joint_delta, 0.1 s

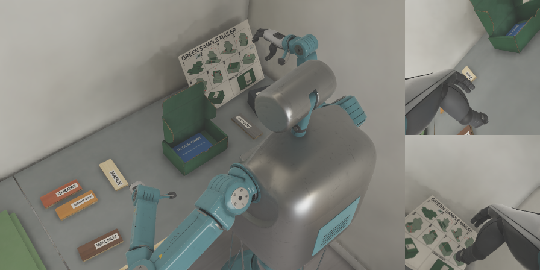R joints 38 22 12 128 25 -95 4, 524 -339 1179, 50 0 -87, 87 0 50, 72, tips 15 4 124, 21 90 125, 4 90 126. L joints -32 71 15 134 41 -53 37, 356 352 934, 0 0 -100, -99 14 0, 65, tips 15 -7 124, 21 -86 125, 4 -87 125. Torso joints 359. Base. Camera -368 670 2181, 51 -41 -75, -62 -79 1

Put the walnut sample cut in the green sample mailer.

R501500498499498500500500t500500500i500500500m500500500 L501501499498502502499499t500500500i500500500m501500500 B506549499
